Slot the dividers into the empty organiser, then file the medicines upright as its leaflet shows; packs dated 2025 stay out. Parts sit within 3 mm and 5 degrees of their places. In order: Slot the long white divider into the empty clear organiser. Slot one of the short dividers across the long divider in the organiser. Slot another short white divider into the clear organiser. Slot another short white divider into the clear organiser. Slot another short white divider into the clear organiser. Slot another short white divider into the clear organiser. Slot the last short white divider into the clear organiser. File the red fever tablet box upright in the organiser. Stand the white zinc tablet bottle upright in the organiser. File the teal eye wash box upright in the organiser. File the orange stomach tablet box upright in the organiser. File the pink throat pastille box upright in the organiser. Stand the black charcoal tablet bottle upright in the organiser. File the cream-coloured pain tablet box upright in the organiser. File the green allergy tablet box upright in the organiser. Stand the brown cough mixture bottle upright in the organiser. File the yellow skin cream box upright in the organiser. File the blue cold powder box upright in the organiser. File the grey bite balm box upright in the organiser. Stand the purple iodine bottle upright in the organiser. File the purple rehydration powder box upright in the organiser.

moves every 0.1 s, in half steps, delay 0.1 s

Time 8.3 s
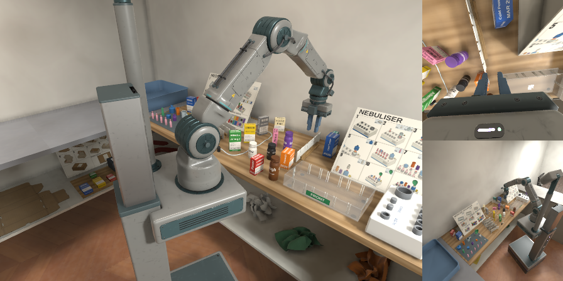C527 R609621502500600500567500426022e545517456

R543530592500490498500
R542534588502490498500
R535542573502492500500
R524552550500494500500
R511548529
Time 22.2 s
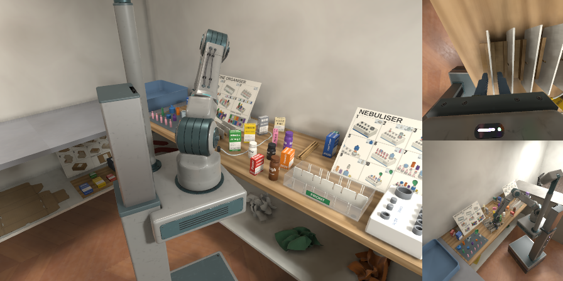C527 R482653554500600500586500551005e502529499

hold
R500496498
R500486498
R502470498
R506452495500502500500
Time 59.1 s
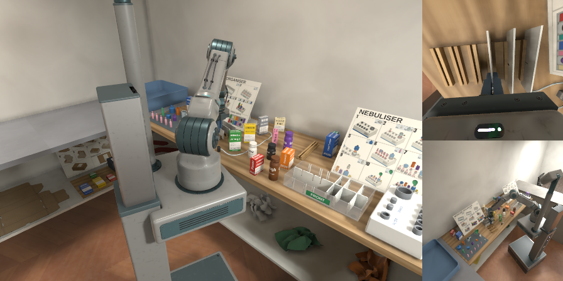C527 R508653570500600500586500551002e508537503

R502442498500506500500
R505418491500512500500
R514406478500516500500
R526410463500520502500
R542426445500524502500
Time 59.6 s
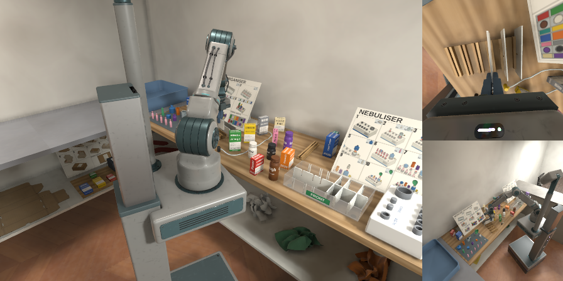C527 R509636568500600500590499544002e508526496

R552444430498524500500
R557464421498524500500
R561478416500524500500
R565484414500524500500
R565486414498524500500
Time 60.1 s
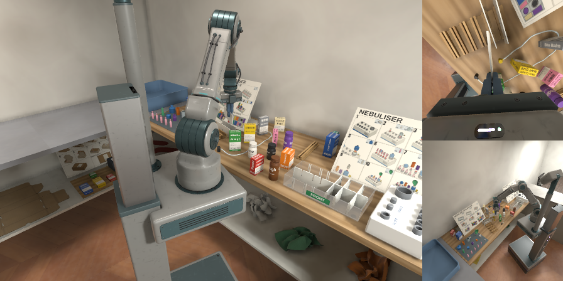C527 R523622549500600501597500523002e511511479

R563488414498524500500
R563488414500524500500
R562486412500524500500
R564488412498524500500
R565492414498524500500
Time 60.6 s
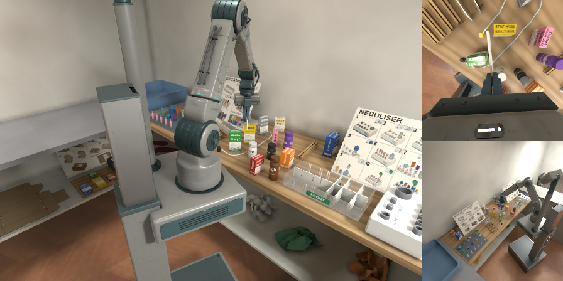C527 R540619526500600501600500500002e514503464

R565498414500524500500e502486464
R562502412500524500500
R563504414500524500500
R565510414498524500500
R565514414498522500500
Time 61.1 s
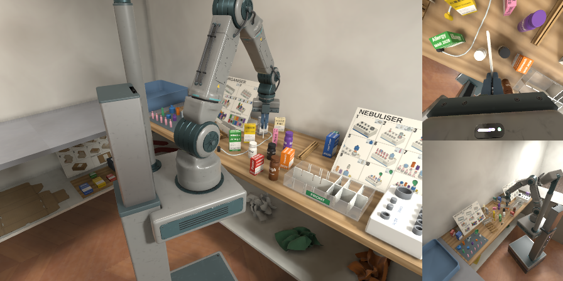C527 R557618502500600501597501477002e516499453

R563518414500522498500
R561520415500524498500
R561520415500524500500
R563522414500524500500
R565522414500524500500
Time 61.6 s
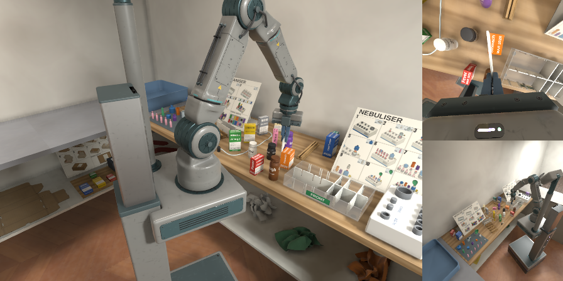C527 R575623479500600500590500457002e523500447

R563520414500524500500
R561522415498524498500
R561524416498524498500
R558530423500522500500
R551534432500520500500
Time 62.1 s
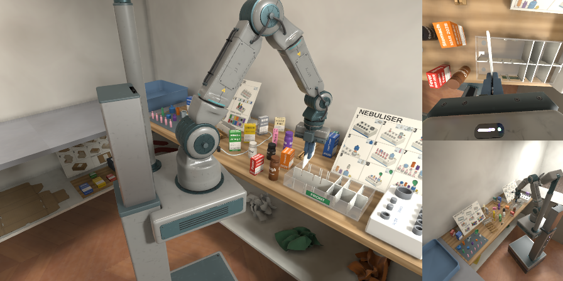C527 R592629456500600500578500437002e535505442

R533530454500516500500
R515522476500510498500
R505514491
R502508498500502500500
R500504502
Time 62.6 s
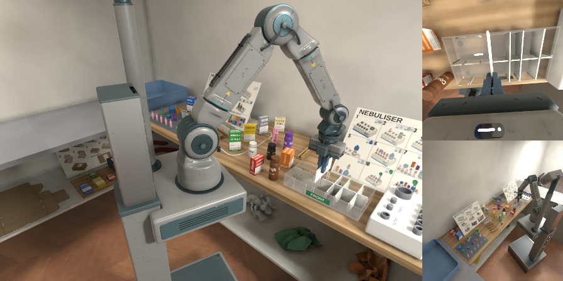C527 R599636445500600500569500428002e544510439

R500502502
hold
hold
hold
R498508498
R498516498
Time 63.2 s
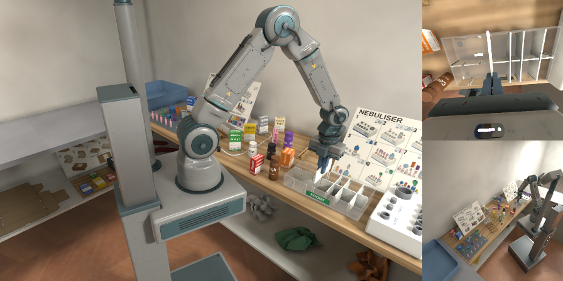C527 R600637446500600500569500428002e544510439

R500520498
R500520500
R500528500
R500536500
R500544500
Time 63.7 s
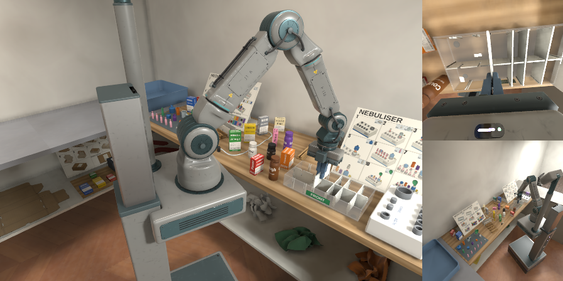C527 R599644445500600500569500428002e548513440

R500542500
R500534500
R500522500
R500510500
hold
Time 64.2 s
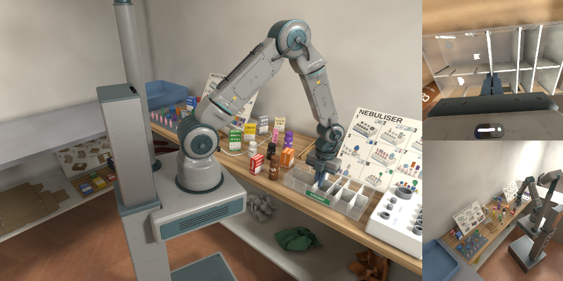C527 R599653445500600500569500428002e553519441

hold
R500502500500498502512
hold
R500502500500500500500
hold
R498490500
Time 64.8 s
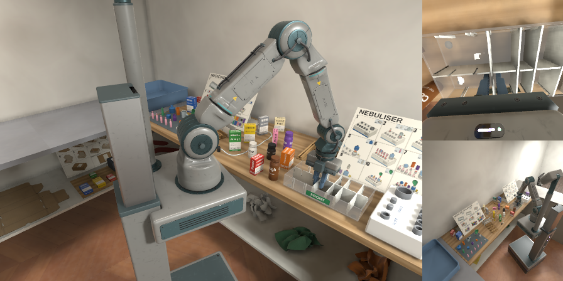C527 R600653445499600500570501428014e554519441

R500478500
R498462502500498500500
R495446509498496500500
R483444528498490500500
R464454556500482500500
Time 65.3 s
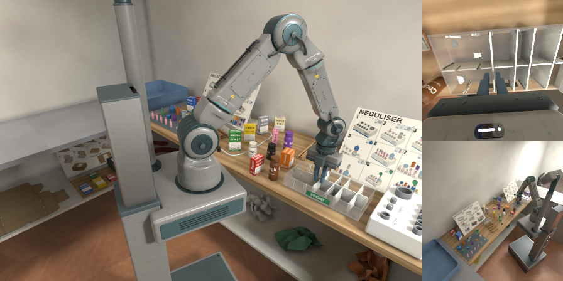C527 R599645446500600500571500429014e549514440

R450468576500476500500
R444478587500474500500
R442484591500474500508
R442488593500474500500
R442488593500474500500e462492541
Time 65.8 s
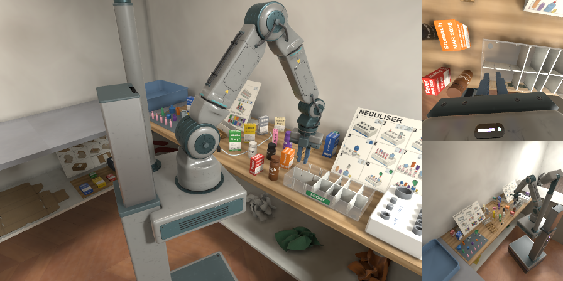C527 R586637466500600500584500446015e537507447

R442488593500474502500e464492538
R440488591500474502500
R442488591502474500500
R442488591502474500500
R442488593500474500500
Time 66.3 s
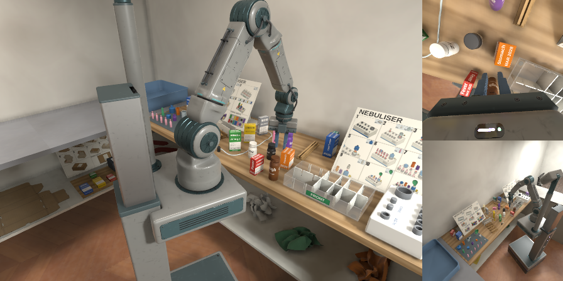C527 R570633491500600500595500468022e527505457

R442488593500474500500
R440488591500474500500
R440488591500474500500
R442490591500474500500
R442494591502474502500
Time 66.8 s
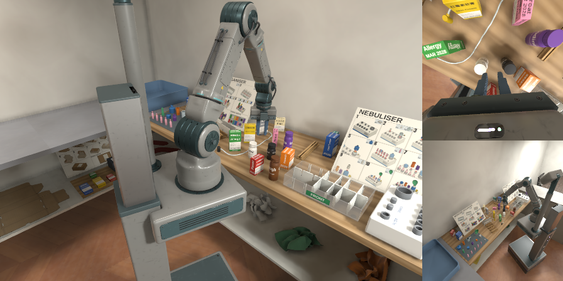C527 R554630516500600499600499492022e520507467

R442498591502474502500
R442502593500474500500
R442508593500474500500
R442514591500474500500
R442518589502474500500
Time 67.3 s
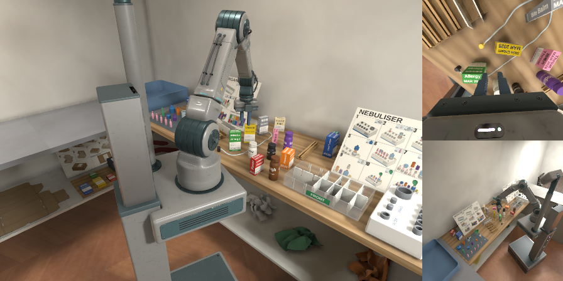C527 R538630541500600499599500517022e517513479

R442522589502474500500
R444526589500474500500e479552559
R446528587500474500500
R447528583502476500500
R457520567502480500500
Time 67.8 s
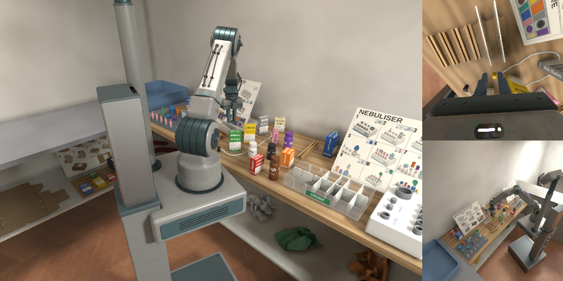C527 R522636565500600499591500541022e512527495

R471508546502486500500
R483502526502492500500
R495504509
R500504502
R500504500
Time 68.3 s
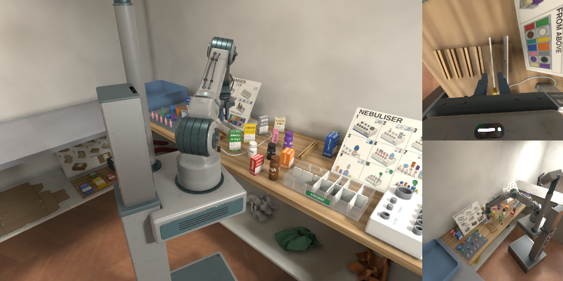C527 R515639577500600500586500551022e509535501

hold
hold
hold
hold
R504510496
R505524491
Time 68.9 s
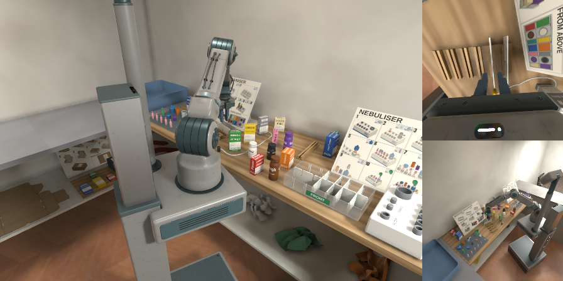C527 R515640577500600500586500551022e509535502

R507544489
R505554493
R504546498
R500530498
R500514500
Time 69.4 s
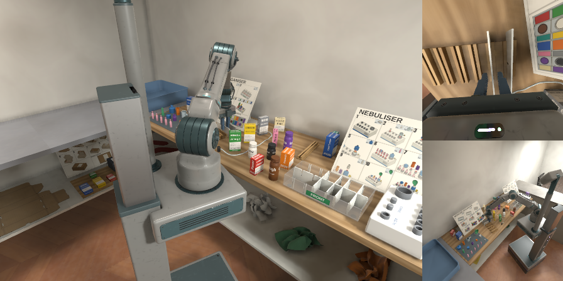C527 R516651575500600500586500551022e510540504

R500506500
hold
R500500498500500500478
hold
hold
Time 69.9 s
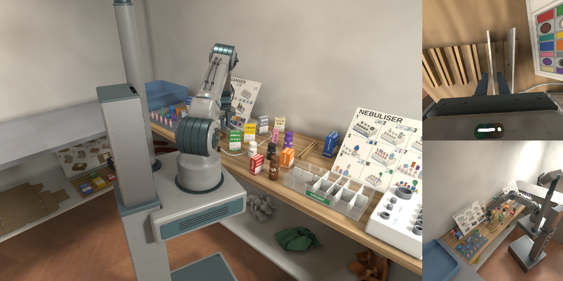C527 R516653575500600500586500551005e510541505

hold
R500498500
R500484500
R502466500
R503440494500506500500
R508420485500512500500
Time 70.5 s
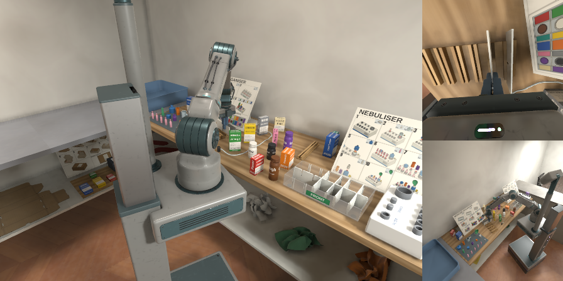C527 R516649575500600500586500551002e510539503

R522416461500518500500
R538422441498522502500
R548436426498526502500
R553448417500526500500
R552454413500526500500
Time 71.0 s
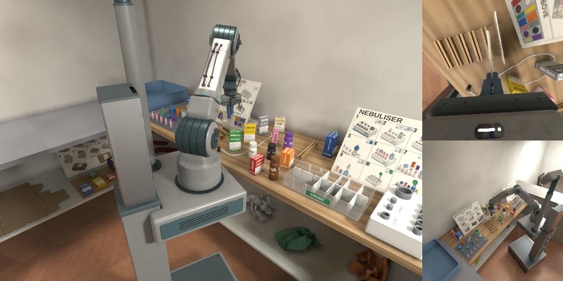C527 R524629563500600500594500535002e512522490

R552456411498526500500
R554460413498526500500
R554462413498524500500
R554460411500524500500
R554460411500526500500
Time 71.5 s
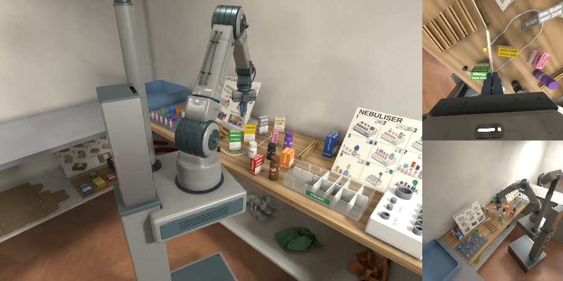C527 R538618540500600500599500511002e514508472

R556466411498526500500
R556474411498526500500
R558484409500526500500
R557494405500526500500
R558506407498524500500
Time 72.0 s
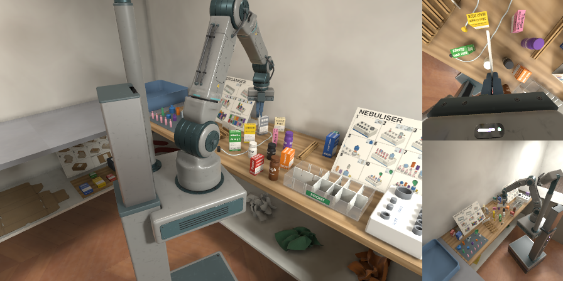C527 R554610515500600501599500487002e513499456

R558516409498524500500
R556526409500526500500e514500484
R556532409500526500500
R554536411500526500500
R556538413500526500500
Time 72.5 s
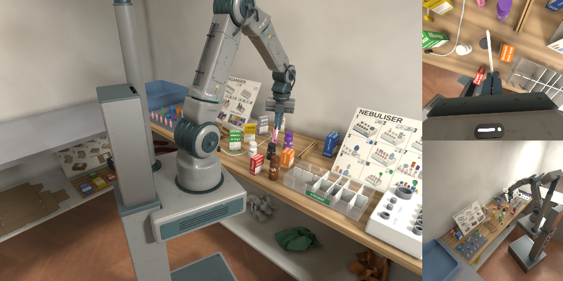C527 R569615490500600500593500464002e517498449

R556538411500524498500
R554538411498524498500
R554538411498526500500
R554540413500526500500
R549544420500524500500
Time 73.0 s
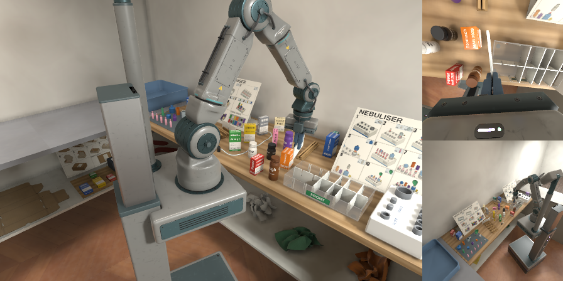C527 R584625466500600500582500442002e528502446

R542546429500522498500
R529538454500516498500
R515526476500510500500
R505514491500506500500
R502508498
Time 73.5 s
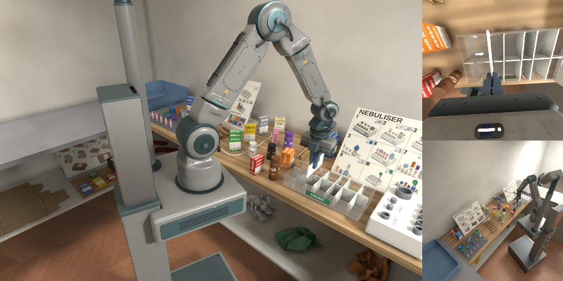C527 R594636451500600500570500429002e540508443

R500504500
hold
R498502500
hold
R500500500
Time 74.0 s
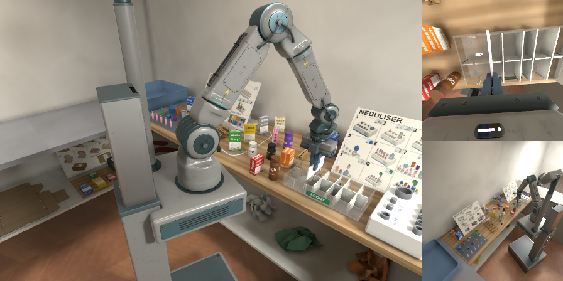C527 R594637451500600500570500428002e541509443

hold
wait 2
R500508500
R500514500
R500518500
R500520500
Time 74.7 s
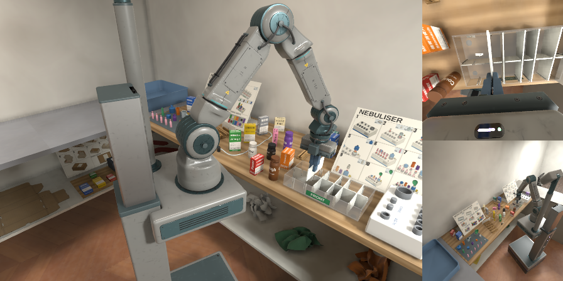C527 R594639451500600500570500428002e542510444

R500528500
R502538500
R502542500
R500542500
R500532500
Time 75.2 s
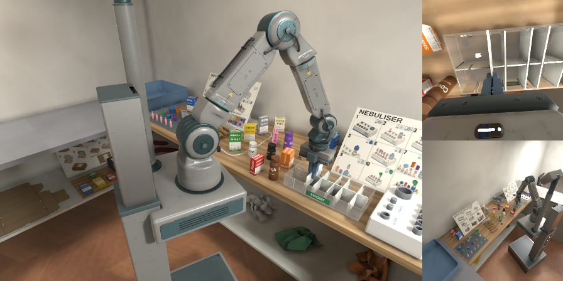C527 R594647451500600500569500428002e547514445

R500522500
R500510500
hold
hold
R500500500500500500512
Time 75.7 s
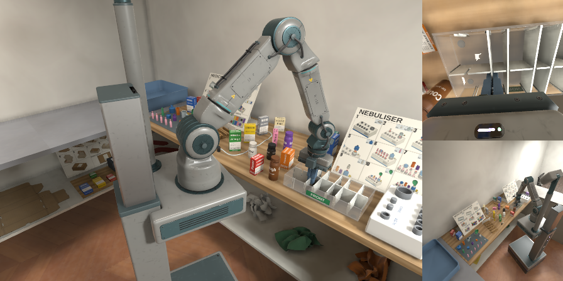C527 R594652451500600500570500428002e551517445

hold
hold
R500500500
R500498500
R500486500
R500470500
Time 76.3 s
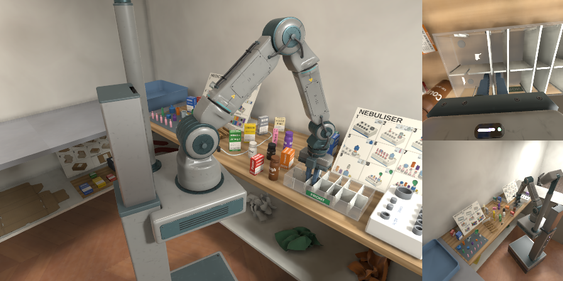C527 R594652451500600500570500428014e551517445

R496454504498498500500
R492442515498494500500
R479446541500486500500
R465456566500478500500
R455466584500474500500
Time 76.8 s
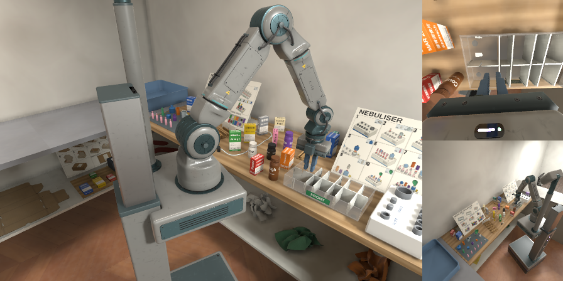C527 R591639457500600500575500433014e542510446

R452472590500474502508
R452476592500474502500
R452478594500474500500e460490537
R450480592500474500500
R450480592500474500500
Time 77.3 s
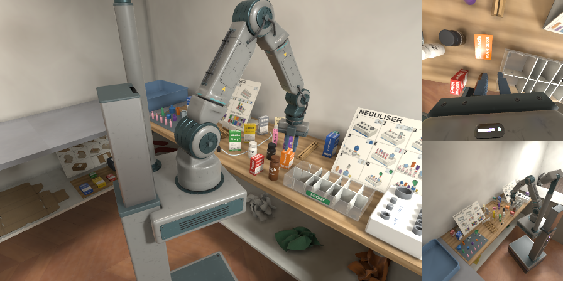C527 R578632481500600499589500454022e530505454

R452480592500474500500
R450480592502474500500
R448482593502472500500
R452486592500474500500
R450492594500474500500
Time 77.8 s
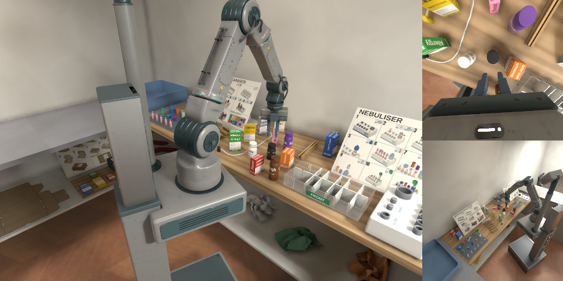C527 R564627506500600500598500478022e522505461

R450496594500474500500
R450500592500474502500
R450504594500474502500
R450510594502474500500
R450512592502474500500
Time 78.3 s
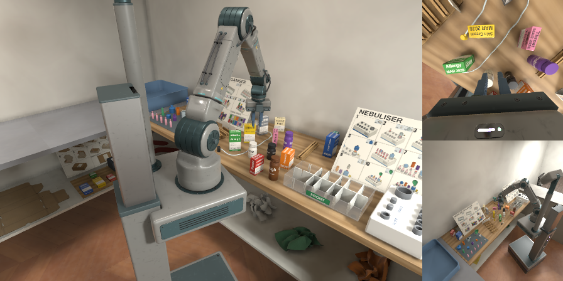C527 R551627532500600499600500502022e519510472

R450512592500474500500
R450514592500474500500
R450516594502474500500
R450514592502474500500e482548556
R452516592500474500500
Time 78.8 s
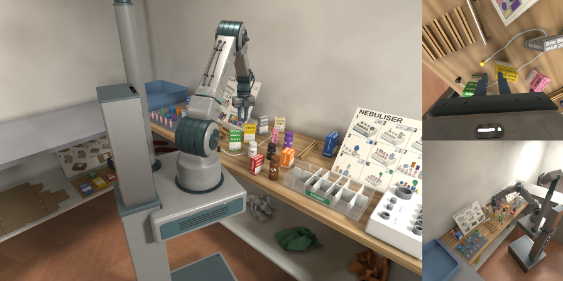C527 R537631557500600500596500527022e517520487

R452518590500474500500
R456524586502474500500
R460528575502476500500
R471528550502484500500
R487522526502490500500
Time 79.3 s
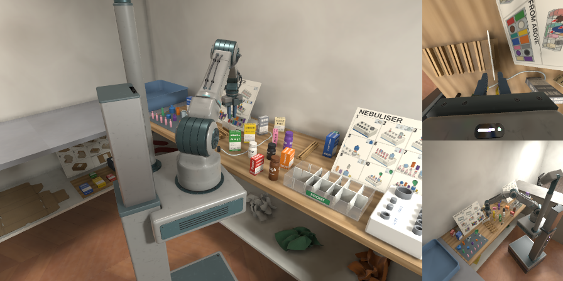C527 R525637580500600500588500548022e512537502

R495512509
R500506502
R500504498
R500502498
hold
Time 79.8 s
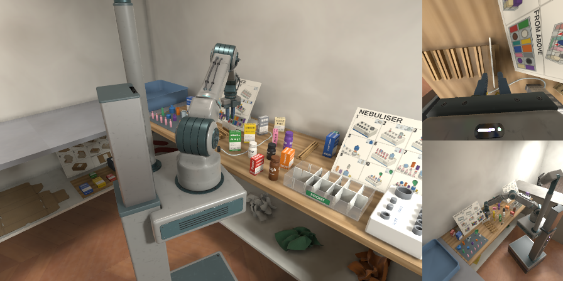C527 R524640582500600500586500551022e512541504

hold
hold
R504512496
R507528491
R507546491
R504554496
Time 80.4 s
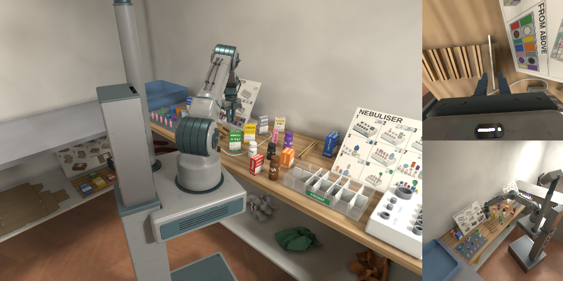C527 R525644581500600500586500551022e512542504

R502546498
R500530498
R500514498
R500506500
hold
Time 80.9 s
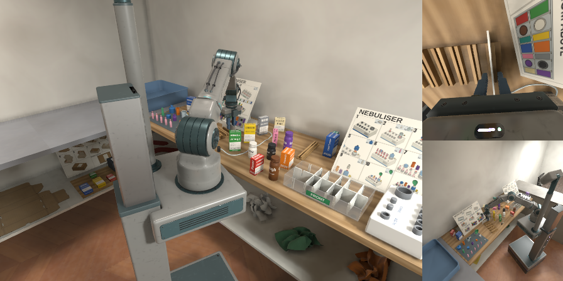C527 R525653580500600500586500551022e513547507

R500500500
R500500500500500500478
hold
hold
hold
